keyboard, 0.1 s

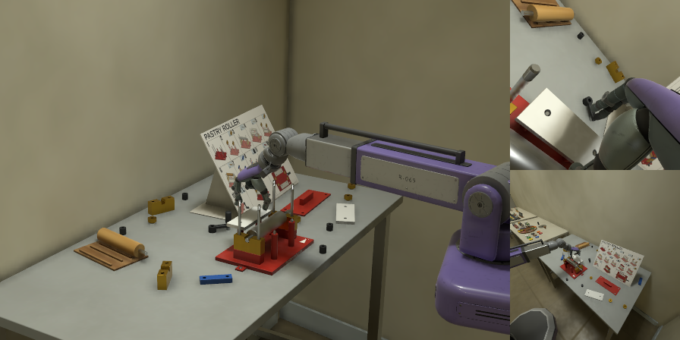R 0 805 2070, 9 99 14, -86 0 50, 71, tips 15 3 122, 23 89 123, 6 89 123, -8 31 75, -18 32 66. Base. Camera 1800, 0 32 95, 100 -1 0

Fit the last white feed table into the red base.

> d11 r17 w9 q1 x1
